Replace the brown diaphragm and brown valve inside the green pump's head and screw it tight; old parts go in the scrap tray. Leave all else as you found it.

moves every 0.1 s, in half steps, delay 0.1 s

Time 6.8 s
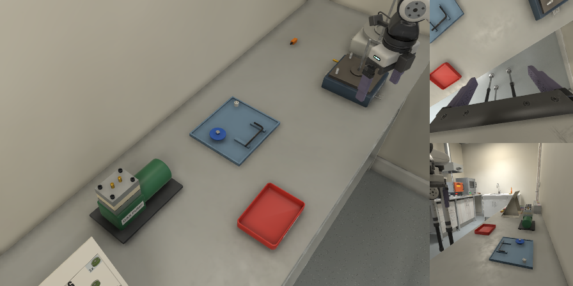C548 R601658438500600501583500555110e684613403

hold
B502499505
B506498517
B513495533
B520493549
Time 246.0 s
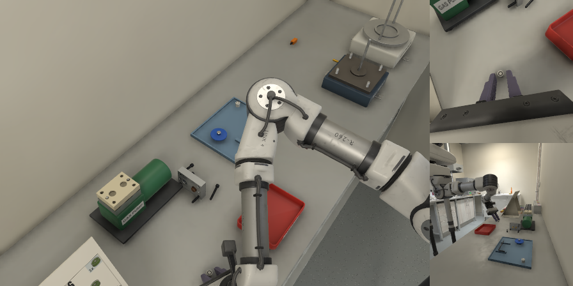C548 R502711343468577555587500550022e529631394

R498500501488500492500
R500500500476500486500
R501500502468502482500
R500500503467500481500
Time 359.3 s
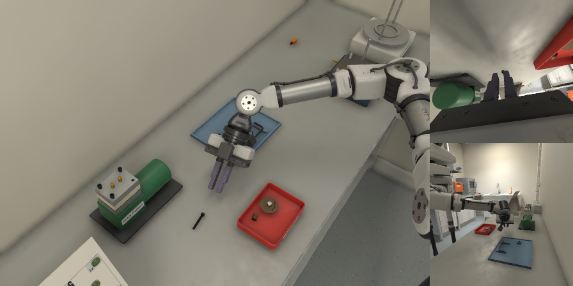C548 R502705394465571438587500451019e612646433

R467498437e458486503
R472500446
R482502465
hold
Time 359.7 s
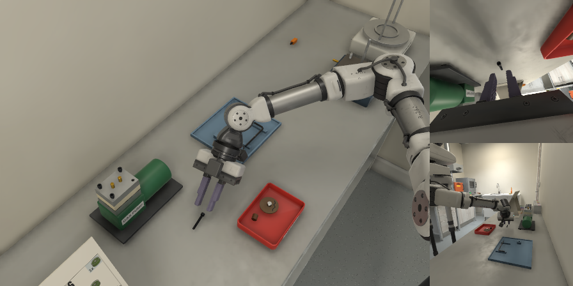C548 R496705382465571438587500451022e604644433

hold
hold
hold
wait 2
R498518501
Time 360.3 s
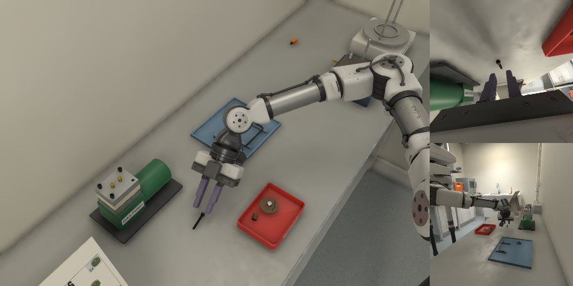C548 R496705381465571438587500451022e603644433

R497534500
R497536500
R500524500
R500512500
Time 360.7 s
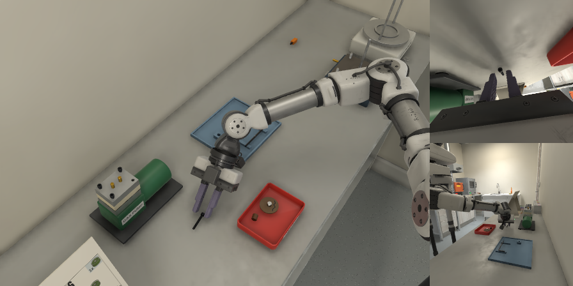C548 R495711381465570438587500451022e602647433

R500504500
hold
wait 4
R500500500502500499478
hold
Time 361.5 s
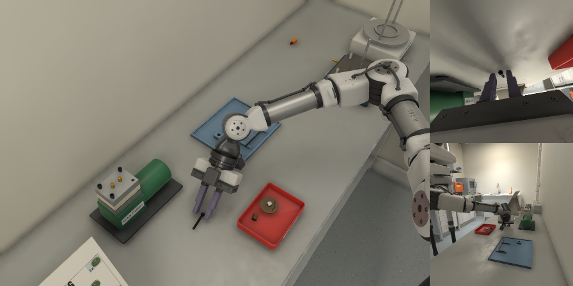C548 R495711381465571438587500451022e602648433

R500500500500500500500
hold
hold
hold
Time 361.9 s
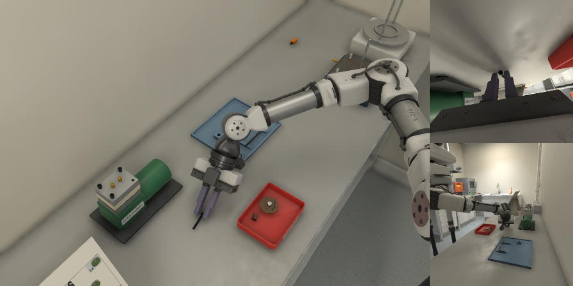C548 R495711381465571439587500451009e602647433

hold
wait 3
R500478500507498497500
R500454500515494493500
R502428499524480488500e462406497
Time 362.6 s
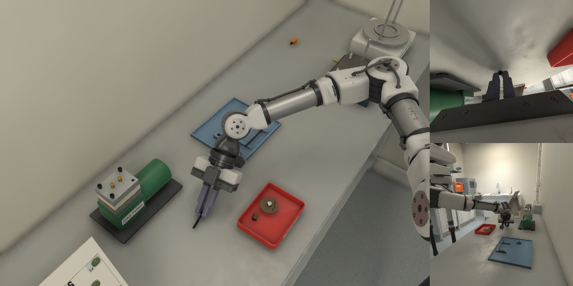C548 R495709382467573440587500451008e601646433

R502416499530466486500e443398489
R500408500534458485500e435392480
R502408499537456488500
R502408499538456490500
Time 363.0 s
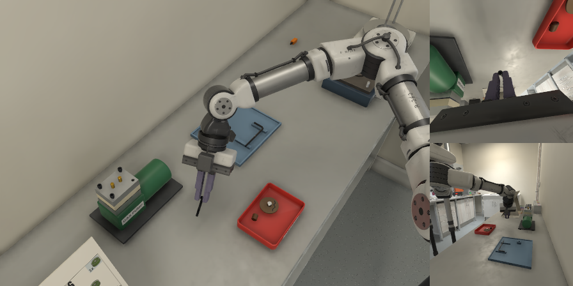C548 R496692381486587452596500473008e591626431

R503408497539456494500e454442475
R502410499539456497500e459470481
R498416501538454500500e459492487
R490432503538450503500e453492484
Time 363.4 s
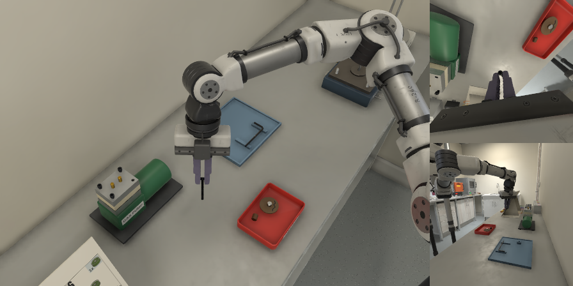C548 R496674381500597476600500503008e582614426

R478450502536446507500
R467468503533442509500
R458480505531436513500e462496484
R452492508529432517500e468520495
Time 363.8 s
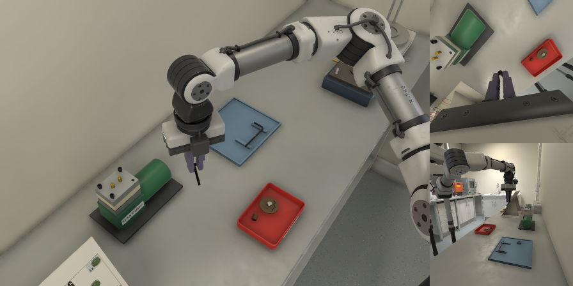C548 R491664381500600501591500541008e573610422

R448500506526432520500
R445502508523432522500
R444502507520430525500
R444502507517430527500e516522513
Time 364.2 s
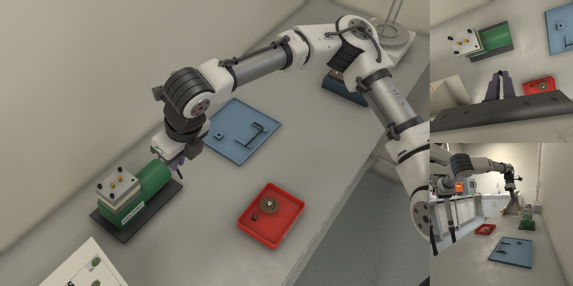C548 R481664383482597515562500579008e568614422

R444502507514430530500e526530520
R442502508511430532500e529544523
R442502508506430533500e531558526
R441504506501430533500e527572524
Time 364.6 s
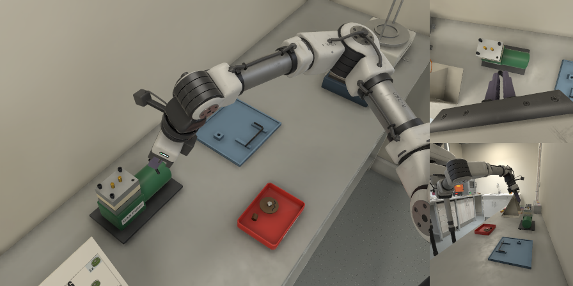C548 R469664384456589508517500598008e572620425

R443506505498432532500e525580521
R453522505495444532500
R468536502494460528500
R483530501495480517500
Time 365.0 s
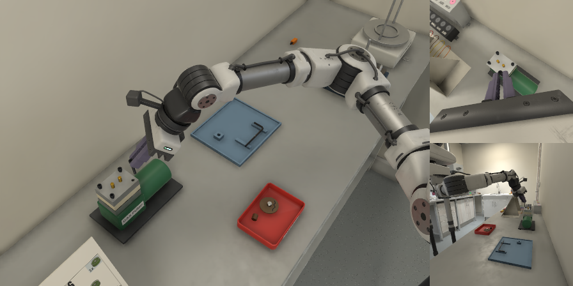C548 R459667385439577484475500597008e576636429

hold
hold
R502500499500500500500
hold
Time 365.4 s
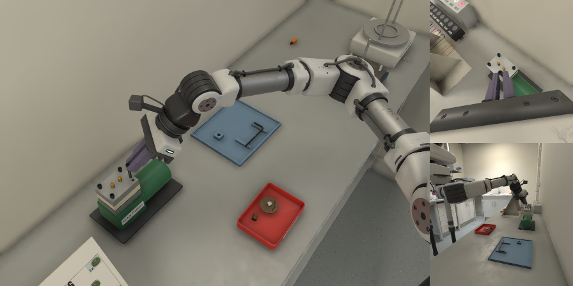C548 R457669385436574480470500595008e578643430

hold
hold
R502506499502500493500
R503510500504500486500
R502508499
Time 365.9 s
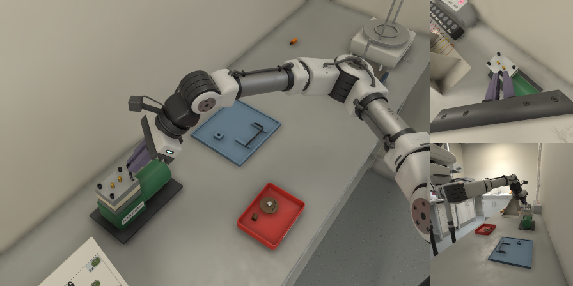C548 R458670385438576480469500595008e578643430

hold
hold
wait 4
R500502500499500506500
R498504501499500511500
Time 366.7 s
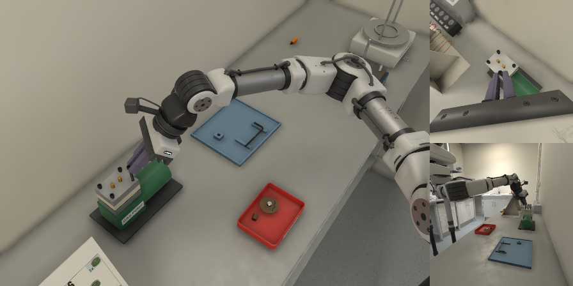C548 R458671385440578481470500595008e576641429

R498506501
R500506503
R500506500
R500508500
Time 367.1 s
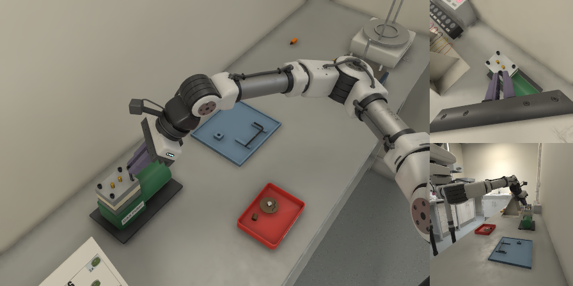C548 R458671386436575480470499595008e578644430

R500510500
hold
hold
R500504500
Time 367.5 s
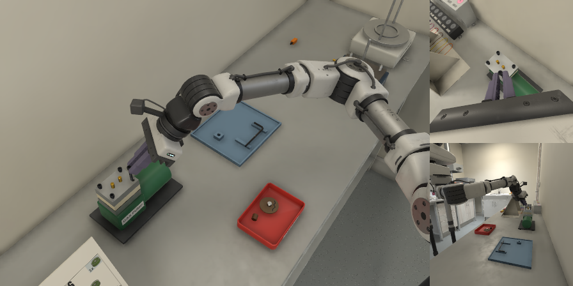C548 R458671386436574480470499595008e578644430

R500498500
R500496500501500492500
R503494500501500489500e485474497
R502494499501500492500
R501498502
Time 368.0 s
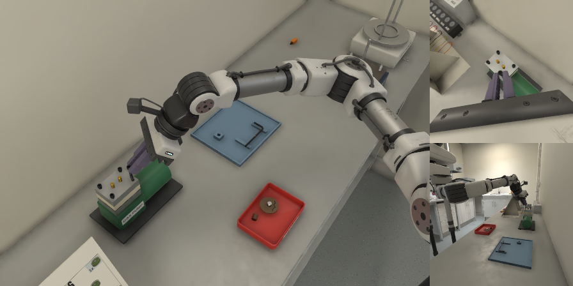C548 R458671385439577481469500595008e576642429

hold
hold
hold
hold
hold
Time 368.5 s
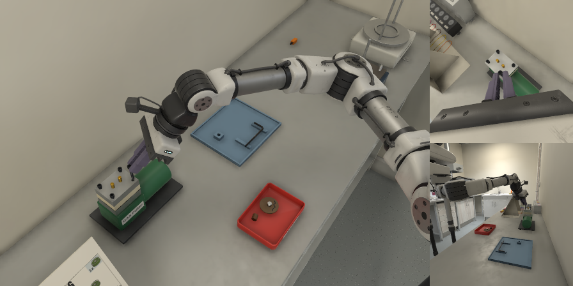C548 R458671386440578481470500595008e576641429

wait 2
R499502498
R499504498
R499506498
R500506500
R500506500
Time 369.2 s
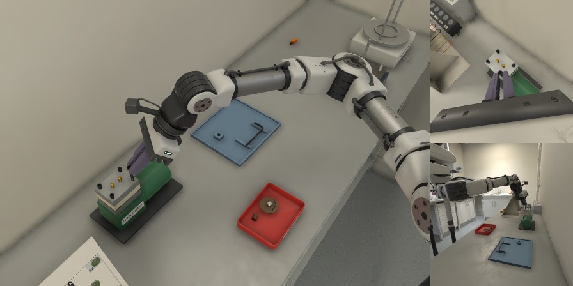C548 R458671385440578481470500595008e576641429

R500506500
hold
hold
hold
R500506500
